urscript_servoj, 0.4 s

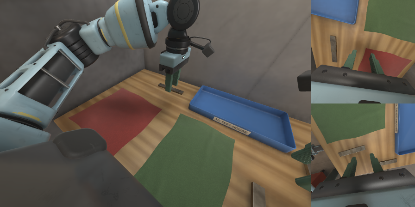R joints 153 35 -88 115 117 -96 -8, 422 -122 148, 1 0 -100, 100 -1 1, 40. L joints 142 40 -84 97 104 -104 -29, 528 200 130, 0 1 -100, -100 -2 0, 40. Torso joints 244. Base. Camera 229 50 348, 58 44 -69, 60 -80 0
servoj([2.6754, 0.6138, -1.5373, 2.0087, 2.0367, -1.6745, -0.1354]) # right
rq_move(162) # right
servoj([2.4837, 0.6903, -1.4666, 1.7012, 1.8172, -1.8232, -0.4999]) # left
rq_move(162) # left
set_torso([0.244])
set_base([0.000, 0.000, 0.0000])

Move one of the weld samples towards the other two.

servoj([2.6786, 0.6141, -1.5353, 2.0087, 2.0396, -1.6764, -0.1346]) # right
servoj([2.4417, 0.6562, -1.5584, 1.3808, 1.7136, -1.7526, -0.7810]) # left
set_torso([0.242])
